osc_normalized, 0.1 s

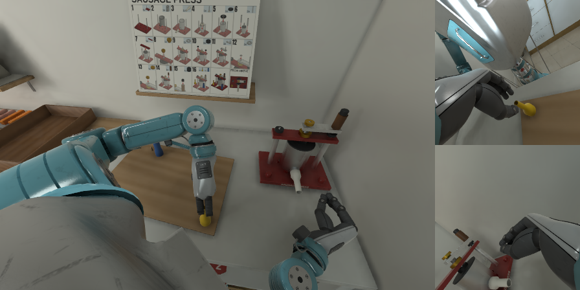R 476 46 151, 82 57 -6, 58 -82 -1, 0, tips 14 42 123, 22 50 125, 4 50 125. L 248 267 120, 0 0 -100, 51 86 0, 25, tips 15 -27 125, 24 -67 126, 6 -67 125. Base. Head 47 42. Camera 110 61 553, 50 54 -67, 74 -68 0

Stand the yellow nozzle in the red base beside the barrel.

[0.000, 0.000, 0.000, 0.000, 0.000, 0.000, 1.00, 0.000, 0.000, 0.000, 0.000, 0.000, 0.000, 0.000, 0.000, 0.000, 0.001, -0.001, -0.075, 0.000, 0.000, 0.000, 0.56, 0.000, -0.023, 0.002, 0.001, 0.020, 0.004, 0.000, 0.017, 0.001, 0.000, 0.000, 0.000, 0.000, 0.000]
